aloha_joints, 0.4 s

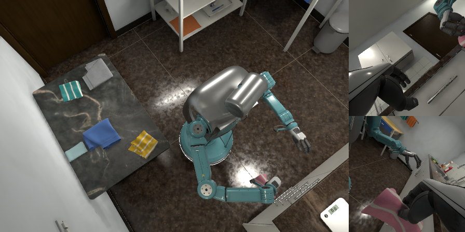R joints 89 30 -68 87 99 -73 -35, 543 -64 913, 0 1 -100, 4 100 1, 4, tips 15 30 124, 21 48 125, 4 49 125. L joints -5 23 0 130 8 -13 15, 519 241 888, 84 -17 -51, -49 11 -86, 40, tips 15 -19 125, 21 -74 126, 4 -75 125. Torso joints 205. Base. Camera 407 -558 2409, -31 19 -93, 59 81 -3
[-0.088, 0.409, 0.008, 2.268, 0.139, -0.228, 0.259, 0.42, 0.015, -0.019, 0.125, 0.021, -0.074, 0.126, 0.004, -0.075, 0.125, 1.556, 0.532, -1.195, 1.518, 1.720, -1.269, -0.618, 0.04, 0.015, 0.030, 0.124, 0.021, 0.048, 0.125, 0.004, 0.049, 0.125, 0.205, 0.000, 0.000, 0.000]

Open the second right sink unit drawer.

[-0.102, 0.402, 0.028, 2.305, 0.152, -0.217, 0.242, 0.42, 0.015, -0.019, 0.125, 0.021, -0.074, 0.126, 0.004, -0.075, 0.125, 1.475, 0.511, -1.025, 1.592, 1.601, -1.374, -0.561, 0.00, 0.016, 0.040, 0.122, 0.020, 0.042, 0.122, 0.005, 0.046, 0.124, 0.164, 0.000, 0.000, 0.000]
